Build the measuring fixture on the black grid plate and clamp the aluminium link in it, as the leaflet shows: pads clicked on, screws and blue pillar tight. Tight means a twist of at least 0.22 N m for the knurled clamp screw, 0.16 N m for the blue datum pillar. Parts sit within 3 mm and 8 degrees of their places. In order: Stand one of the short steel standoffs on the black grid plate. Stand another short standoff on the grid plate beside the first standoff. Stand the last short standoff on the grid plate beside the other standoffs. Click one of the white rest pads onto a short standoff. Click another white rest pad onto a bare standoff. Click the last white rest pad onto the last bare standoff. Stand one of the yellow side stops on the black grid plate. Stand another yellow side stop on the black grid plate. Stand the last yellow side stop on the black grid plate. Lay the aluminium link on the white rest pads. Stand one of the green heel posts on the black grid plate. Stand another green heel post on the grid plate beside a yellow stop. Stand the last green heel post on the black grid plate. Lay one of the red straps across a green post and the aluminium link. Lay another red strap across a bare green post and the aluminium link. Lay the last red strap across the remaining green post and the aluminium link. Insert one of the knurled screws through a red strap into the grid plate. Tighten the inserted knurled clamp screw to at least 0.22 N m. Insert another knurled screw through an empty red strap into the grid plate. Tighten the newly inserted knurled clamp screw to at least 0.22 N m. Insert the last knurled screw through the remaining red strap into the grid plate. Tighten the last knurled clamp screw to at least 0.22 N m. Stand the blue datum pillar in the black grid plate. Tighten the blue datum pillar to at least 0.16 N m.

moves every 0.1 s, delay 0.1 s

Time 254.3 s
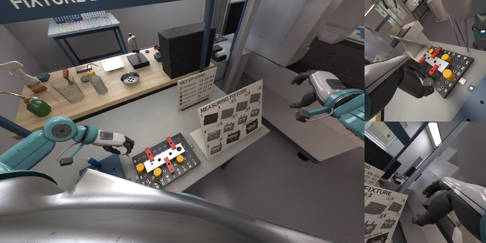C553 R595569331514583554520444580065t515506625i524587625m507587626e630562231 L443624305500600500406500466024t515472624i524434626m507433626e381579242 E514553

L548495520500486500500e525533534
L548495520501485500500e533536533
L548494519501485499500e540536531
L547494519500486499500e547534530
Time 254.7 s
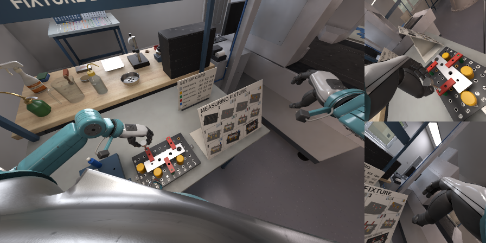C553 R595569331514583554520444580065t515506625i524587625m507587626e630562231 L463622313499600500416499446024t515472624i524434626m507433626e394594257 E514553

L547495519500486499500
L546496519501486500500
L537502515501489500500
L522510509500493500500
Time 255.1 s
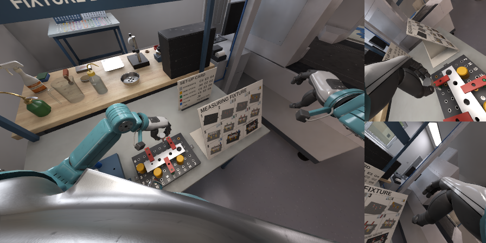C553 R595569331514583554520444580065t515506625i524587625m507587626e630562231 L481620320500600500427500432024t515472624i524434626m507433626e410602266 E514553

L508513503
L502508500
hold
L500500500501500499500
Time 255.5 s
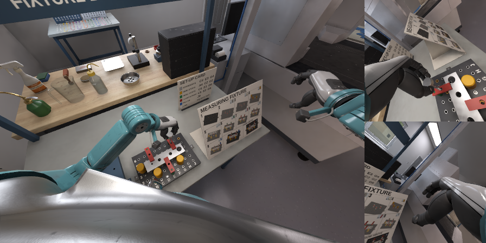C553 R595569331514583554520444580065t515506625i524587625m507587626e630562231 L487624323500600500431499427024t515472624i524434626m507433626e417605267 E514553

hold
hold
L499501499501500499500
L499503499501500498500
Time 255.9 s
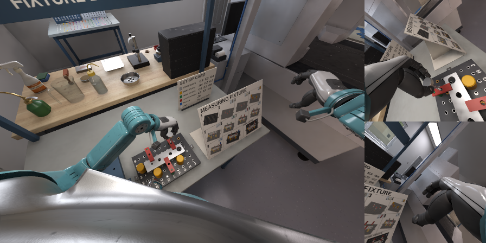C553 R595569331514583554520444580065t515506625i524587625m507587626e630562231 L486624323501600500431501427024t515472624i524434626m507433626e416605266 E514553

L499505499501500499500
L500506500
L500508500
L500511500t500493499i500504499m499504499
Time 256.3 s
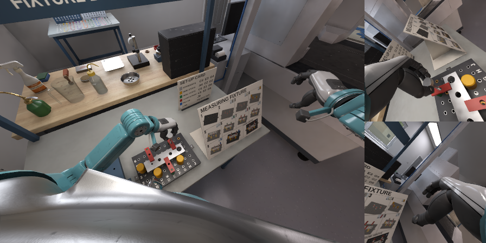C553 R595569331514583554520444580065t515506625i524587625m507587626e630562231 L486626323502600502431502427024t515472624i524434626m507433626e415605264 E514553

L500515500
L500519500
L501519500
L500518500
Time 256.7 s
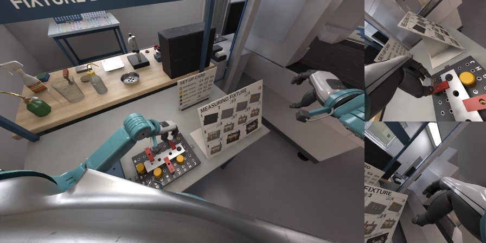C553 R595569331514583554520444580065t515506625i524587625m507587626e630562231 L486632323502600502431502427024t515473625i524435626m506433626e415606261 E514553

L500514500
L500510500
L500507500
L500504500
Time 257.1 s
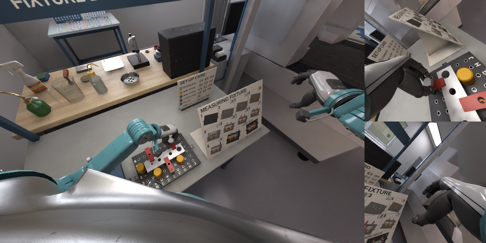C553 R595569331514583554520444580065t515506625i524587625m507587626e630562231 L486639323502600502431502427024t515473625i524435626m506433626e415606259 E514553

L500502500
L500501500
hold
hold
Le494497505
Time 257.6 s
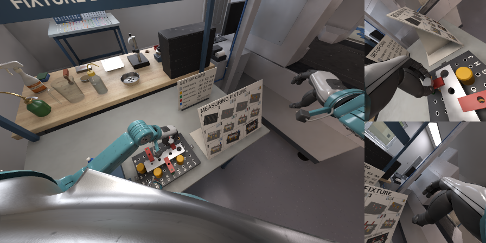C553 R595569331514583555520444580065t515506625i524587625m507587626e630562231 L486640323502600502431503427024t515473625i524435626m506434626e415606259 E514553

Le483490516
Le476483525
Le476479528
Le479478528
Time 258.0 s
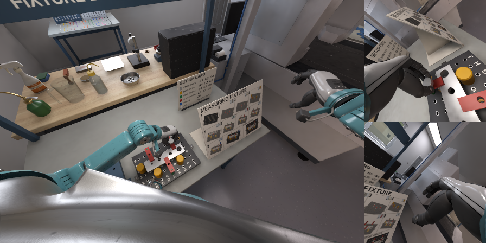C553 R595569331514583554520444580065t515506625i524587625m507587626e630562231 L486640322502600502431503427024t515473625i524435626m506434626e407600268 E514553

Le482478527
Le485477527
Le488478525
hold
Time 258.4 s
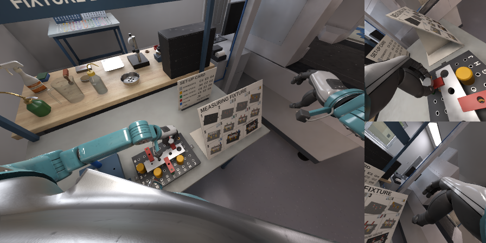C553 R595569331514583554520444580065t515506625i524587625m507587626e630562231 L486640322502600502431503427024t515473625i524435626m506434626e400591279 E514553

Le497494506
hold
hold
hold
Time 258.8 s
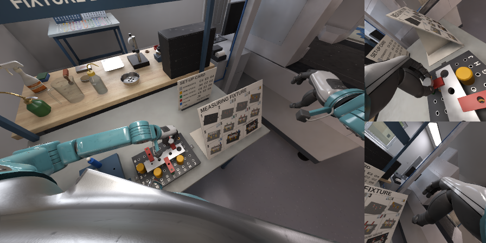C553 R595569331514583555520444580065t515506625i524587625m507587626e630562231 L486640323502600502431503427024t515473625i524435626m506434626e400589280 E514553

L500501501499502501500t501488497i499506499m500505498
L500501501499507502500t501483495i498508498m500507497
L500501500499524502500m500507497
L500501500499542501500t501482495i499509497m500508497
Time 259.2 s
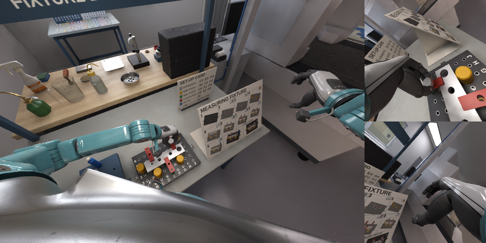C553 R595569331514583555520444580065t515506625i524587625m507587626e630562231 L486640323500600501425500434022t515472625i524435626m506434625e399586284 E514553

L500500500499549500500t501483495e496465534
L500500500499549499500e504464538
L499500501500547500500
L500499502500548500500
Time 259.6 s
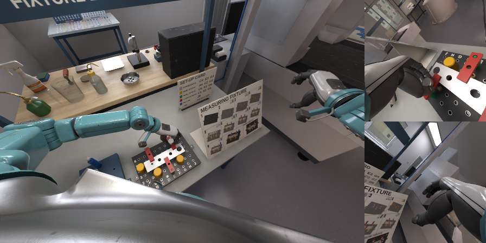C553 R595569331514583554520444580065t515506625i524587625m507587626e630562231 L486640322499600500401500488022t515472625i525436625m506434625e398575295 E514553

L501499501499550500500
L501499501499553499500
L501499500500555499500e543499524
L501498500500557500500
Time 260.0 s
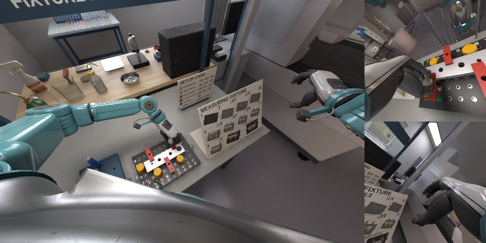C553 R595569331514583554520444580065t515506625i524587625m507587626e630562231 L486640323500600500417500556022t516472624i525436625m506434625e410573304 E514553

L501498500500557501500
L501498500500557501500
L501497500500557500500
L501497500500557500500e542490511
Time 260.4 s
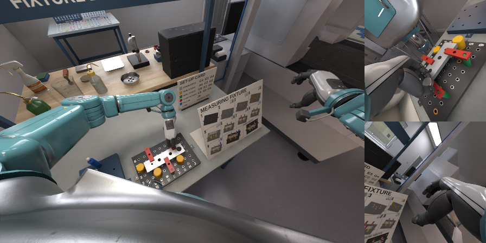C553 R595569331514583554520444580065t515506625i524587625m507587626e630562231 L486640323501600500495500600022t516472624i525436625m506434625e433571314 E514553

L501497499500550501500
L501497499500530501500t499483495i498508498
hold
hold
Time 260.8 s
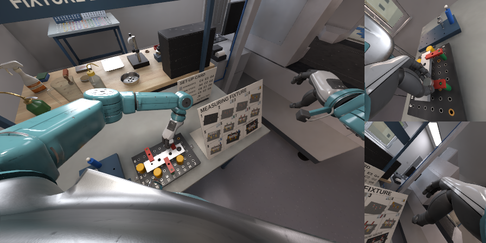C553 R595569331514583554520444580065t515506625i524587625m507587626e630562231 L486640323500600500549500587022t516472625i525436625m506434625e442569315 E514553

hold
L501498499500499500500t499489497i499505498m500505498
L501498499500495500500t500497500i500501500m500501500
L501498499501476500500t500501500i500499500m500499500
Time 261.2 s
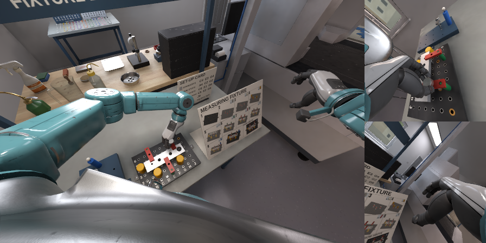C553 R595569331514583554520444580065t515506625i524587625m507587626e630562231 L486640323500600500548500588022t515472625i525436625m506434625e442569315 E514553

L501498499501457500500t500501500i500499500m500499500
L501499499500448500500t500502500i500498500m500498500
L499500500499446500500t500502500i500498500m500497500e458505490
L499501500500445499500t501504500i499495500m500496500
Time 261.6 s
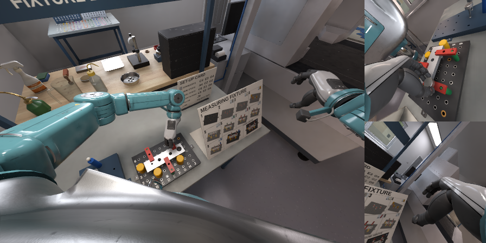C553 R595569331514583554520444580065t515506625i524587625m507587626e630562231 L486639323500600501489499599027t515475625i525433626m506432626e428572313 E514553

L500501500500445499500m500498500
L500501500500445500500t500501500
L499501500500446500500e456497479
L499500500500448499500
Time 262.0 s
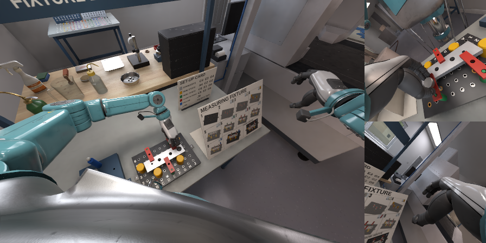C553 R595569331514583555520444580065t515506625i524587625m507587626e630562231 L486639323499600500421499561034t516478625i524429626m506429625e409573304 E514553

L499501499500450499500
L500501498500451499500e474508474
L502501498500451499500e483525465
L502501499501449500500e493541456
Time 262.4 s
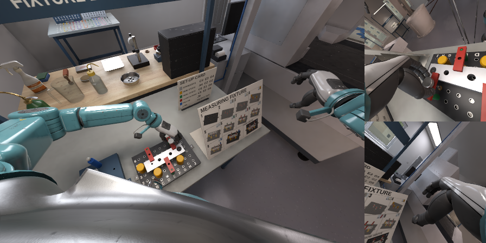C553 R595569331514583555520444580065t515506625i524587625m507587626e630562231 L486639323499600499400499492033t515477625i524429626m506429625e398576293 E514553

L500501500501447500500e504544456
L499500501501445500500
L500500501501444500500
L500500501501444501500
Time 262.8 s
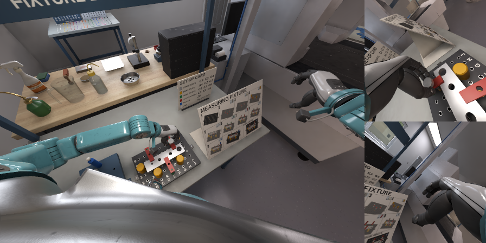C553 R595569331514583554520444580065t515506625i524587625m507587626e630562231 L486640323501600499434499425033t515477625i524429626m506429625e403594277 E514553

L500500501501445501500
L500500500501445501500
L500501499501445502500
L501501498500459502500e549516491
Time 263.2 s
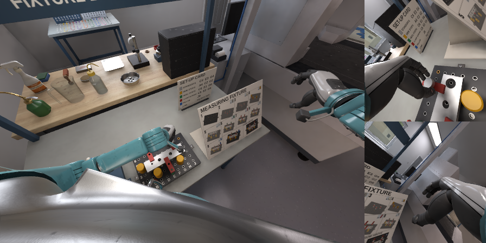C553 R595569331514583554520444580065t515506625i524587625m507587626e630562231 L486639323502600500498500400033t515477625i524429626m506429625e419605269 E514553

L502500498500480502500
hold
hold
Lt500497500i500502500m500501500
